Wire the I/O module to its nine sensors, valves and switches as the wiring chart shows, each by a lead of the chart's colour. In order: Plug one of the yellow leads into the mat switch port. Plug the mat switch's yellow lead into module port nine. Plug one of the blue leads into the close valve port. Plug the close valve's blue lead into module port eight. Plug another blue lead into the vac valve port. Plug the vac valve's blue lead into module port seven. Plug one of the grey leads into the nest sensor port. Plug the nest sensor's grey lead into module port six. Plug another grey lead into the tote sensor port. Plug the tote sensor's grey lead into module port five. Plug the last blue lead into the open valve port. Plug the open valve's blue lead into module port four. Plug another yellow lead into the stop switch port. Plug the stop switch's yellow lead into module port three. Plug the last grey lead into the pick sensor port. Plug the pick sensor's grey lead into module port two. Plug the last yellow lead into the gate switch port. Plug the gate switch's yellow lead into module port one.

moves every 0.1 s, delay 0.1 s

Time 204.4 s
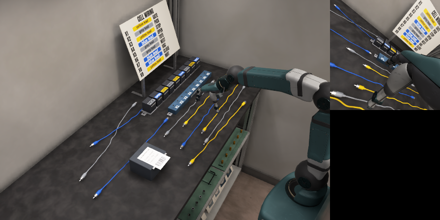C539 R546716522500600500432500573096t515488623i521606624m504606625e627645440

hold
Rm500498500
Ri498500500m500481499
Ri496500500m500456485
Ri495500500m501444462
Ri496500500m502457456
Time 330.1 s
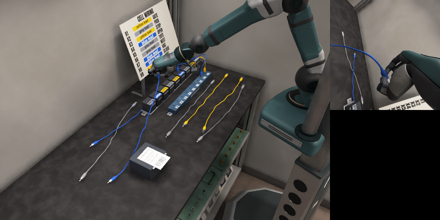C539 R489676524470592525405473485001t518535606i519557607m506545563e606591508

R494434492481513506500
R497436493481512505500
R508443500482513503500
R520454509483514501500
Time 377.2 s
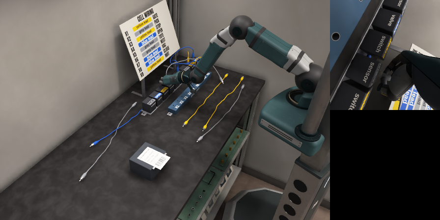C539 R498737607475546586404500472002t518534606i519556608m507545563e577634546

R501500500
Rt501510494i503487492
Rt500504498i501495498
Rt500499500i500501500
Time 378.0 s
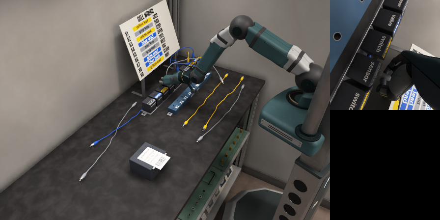C539 R499737607475546586404500472007t518530607i518560608m507545563e577634546

Rt499497500i499508500m500498507
R500499498i500501500m499500506
R503495488500499500500m499500505
R506488477500497500500i500499500
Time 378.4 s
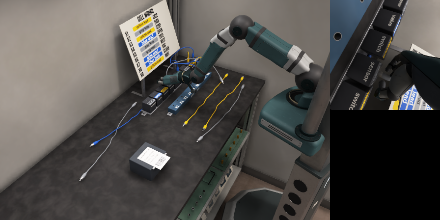C539 R499737606475546585404500472017t517524606i517570607m506543571e577633546

R509478469500496500500m500500502
R511469466500496500500
R516459469499497499500
R522454477497499498500
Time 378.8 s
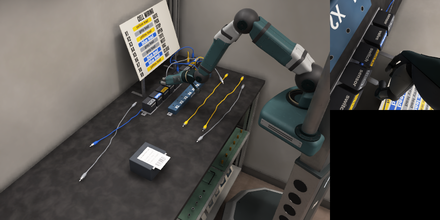C539 R503726593471546584406500467017t517525606i517569607m506543574e582618538

R534458496493504497500
R544469516490510495500
R550484528488513494500
R553495532487515493500
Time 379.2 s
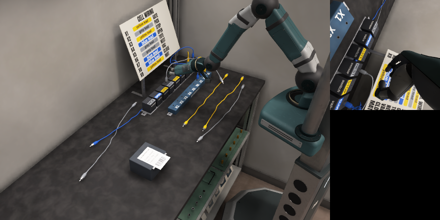C539 R516712591477554581404502472017t517525606i517569607m506543574e594605534

R554503533487516494500
R554507534487517494500
R555509534487517495500
R555509534487518495500
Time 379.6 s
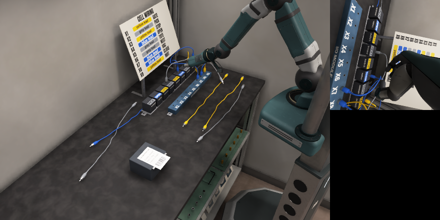C539 R541713605503571570400508496017t517525606i517569607m506543574e606599538

R554510533487518495500
R551513532488517496500
R545518528489516497500
R539523524491514498500
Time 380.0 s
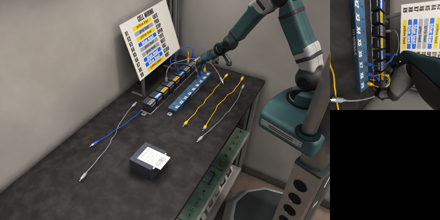C539 R563719617523582553403515519017t517525606i517569607m506543574e612600545

R531526520493511498500
R525529516495508498500
R520530512496506499500
R517530510497506499500
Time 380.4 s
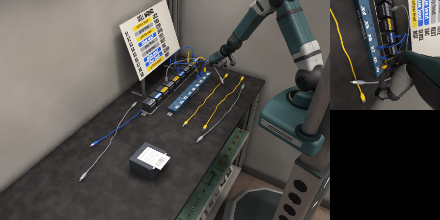C539 R574729624531585541407519530017t517525606i517569607m506543574e612605552

R515530508497505499500
R514528508497505500500
R509518505
hold
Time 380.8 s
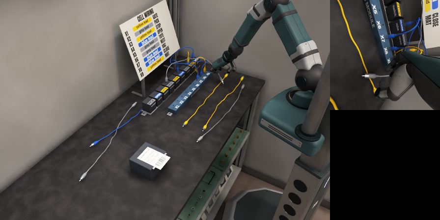C539 R581743628535587534410522537017t517525606i517569607m506543574e611614562

R501500500500500500500
hold
R500502501
R501512502497504501500
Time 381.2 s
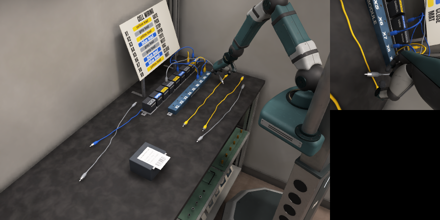C539 R582744628536587534410522538017t517525606i517569607m506543574e611615562

R502523504495507502500
R502525504496506501500
R501521501
R500512499
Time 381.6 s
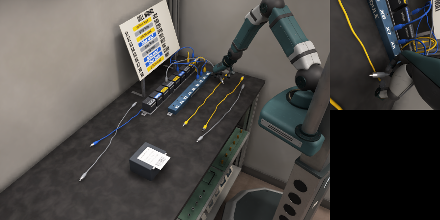C539 R582752629536589526413523543017t517525606i517569607m506543574e610622567

hold
hold
hold
hold
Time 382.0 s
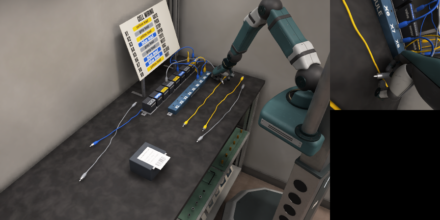C539 R582754629536589526413523543017t517525606i517569607m506543574e609623567

hold
R499499500
hold
hold
